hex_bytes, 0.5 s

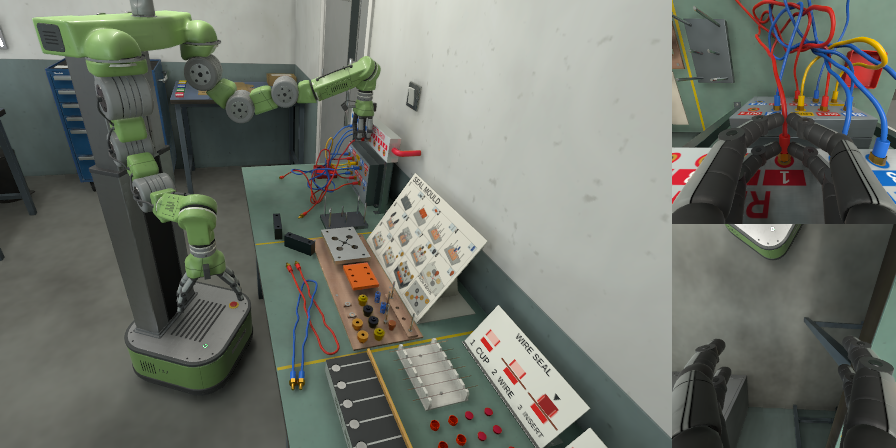R -282 703 746, 0 100 0, 93 0 35, 126, tips 18 -74 147, 18 74 147, -18 74 147, -18 -74 147. L 131 497 1469, 1 100 1, -26 0 97, 2, tips 19 10 148, 18 -8 147, -18 -10 146, -18 12 145. Base. Camera 756, 3 52 85, 100 -6 0

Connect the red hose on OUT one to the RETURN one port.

7FD7FC8028008008000008008008008008008008008008008008008007977FC7FE800800800FFF8008008008008008008008008008008008007FD7FD800
